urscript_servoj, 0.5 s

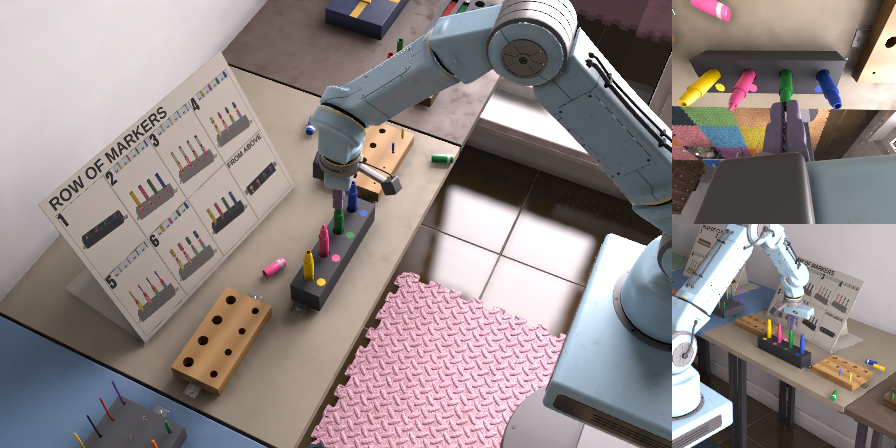R joints -3 43 4 95 -15 48 -17, 610 66 132, 1 3 -100, 22 -98 -3, 3. Torso joints 519. Base. Camera 219 863 1207, 27 -55 -79, -89 -45 0
servoj([-0.0605, 0.7589, 0.0755, 1.6530, -0.2541, 0.8328, -0.2956])
rq_move(243)
set_torso([0.519])
set_base([0.000, 0.000, 0.0000])

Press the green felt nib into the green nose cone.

servoj([-0.0599, 0.7579, 0.0757, 1.6538, -0.2552, 0.8404, -0.2983])
rq_move(255)
set_base([0.000, 0.000, 0.0001])
